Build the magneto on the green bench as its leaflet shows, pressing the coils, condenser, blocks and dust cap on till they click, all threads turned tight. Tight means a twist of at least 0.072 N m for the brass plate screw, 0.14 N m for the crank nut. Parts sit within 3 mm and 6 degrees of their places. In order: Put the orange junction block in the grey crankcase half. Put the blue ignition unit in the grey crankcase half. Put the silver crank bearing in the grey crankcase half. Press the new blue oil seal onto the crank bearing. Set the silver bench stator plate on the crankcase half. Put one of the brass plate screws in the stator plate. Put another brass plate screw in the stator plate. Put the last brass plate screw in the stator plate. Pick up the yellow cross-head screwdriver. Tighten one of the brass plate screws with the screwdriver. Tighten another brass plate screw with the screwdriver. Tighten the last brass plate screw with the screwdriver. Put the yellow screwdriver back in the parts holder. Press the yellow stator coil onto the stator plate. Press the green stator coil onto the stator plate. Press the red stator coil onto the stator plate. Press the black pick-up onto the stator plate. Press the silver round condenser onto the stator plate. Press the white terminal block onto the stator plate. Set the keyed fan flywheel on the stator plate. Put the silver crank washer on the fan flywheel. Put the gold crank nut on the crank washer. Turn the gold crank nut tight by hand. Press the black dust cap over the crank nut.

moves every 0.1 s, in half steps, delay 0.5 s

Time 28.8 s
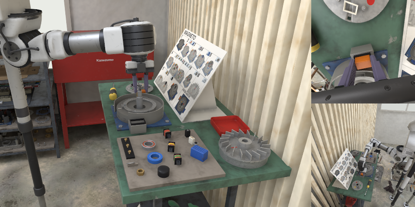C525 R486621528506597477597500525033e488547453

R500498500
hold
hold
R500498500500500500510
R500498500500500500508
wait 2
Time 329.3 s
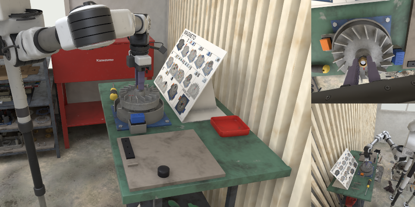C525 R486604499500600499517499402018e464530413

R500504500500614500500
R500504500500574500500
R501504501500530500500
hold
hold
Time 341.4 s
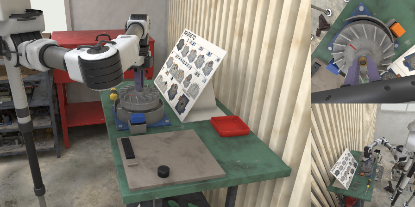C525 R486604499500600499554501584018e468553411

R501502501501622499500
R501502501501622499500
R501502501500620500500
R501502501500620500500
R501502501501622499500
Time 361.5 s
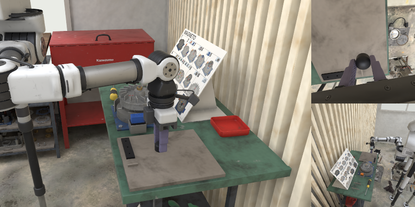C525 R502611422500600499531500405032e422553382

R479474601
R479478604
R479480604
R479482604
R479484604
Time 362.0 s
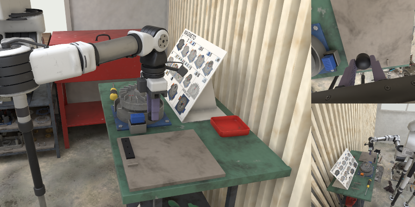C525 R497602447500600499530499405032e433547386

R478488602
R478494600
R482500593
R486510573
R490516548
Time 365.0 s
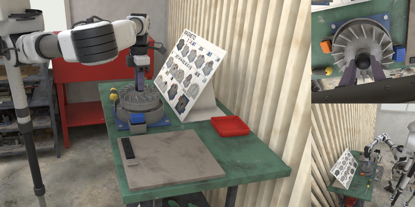C525 R486604499500600500530500405032e466541411

R499506499
R499502499
R499500499
R499498499
hold
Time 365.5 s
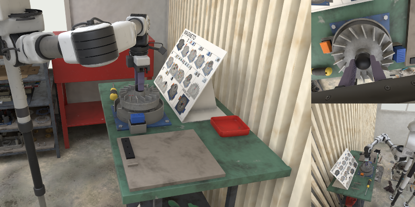C525 R486604499500600500531500405032e466541411

hold
R499496499499500501510
R499496499499500501508
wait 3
R500500500500500500500
hold
hold
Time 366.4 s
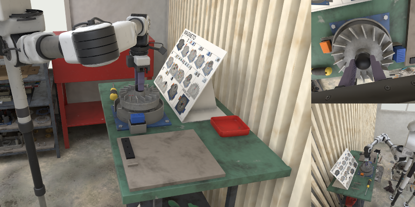C525 R486604499500600499531500405032e466541411

hold
hold
hold
R500474500
R500446497500500500540
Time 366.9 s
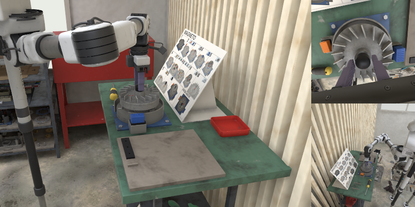C525 R485603499500600499531500405040e466541411

R508432482500500500540
R516432461500500500540
R527438435500500500540
R534448416500500500540
R541456405500500500540
R541462403500500500536e449508460
R542468401e455512466
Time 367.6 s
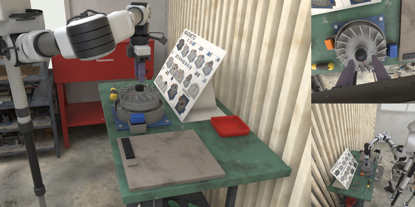C525 R487591495500600499531499405040e462535408

R542474401e459512470
R541478403e454486477
R538484405e455472484
R530496423497500500500
R520506448
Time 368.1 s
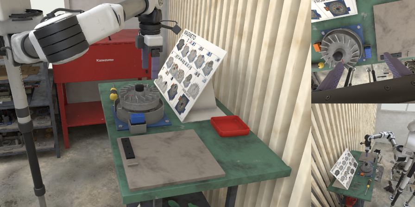C525 R497579471500600500531500405100e448536397

R512508475
hold
R500500500
hold
hold
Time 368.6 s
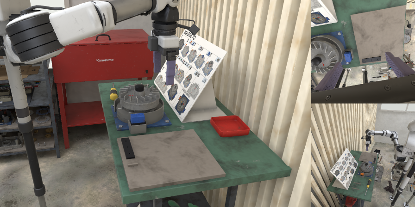C525 R506577450499600499531500405100e439534392

hold
hold
hold
hold
hold
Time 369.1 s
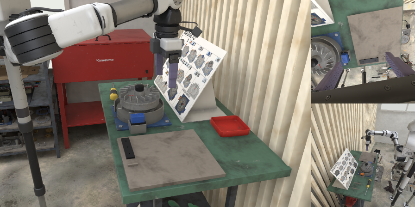C525 R507577449499600499531499405100e439534392

hold
hold
hold
hold
hold
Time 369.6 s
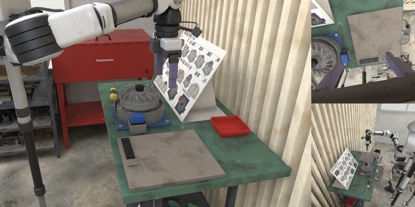C525 R507577449500600499531499405100e439534392

done
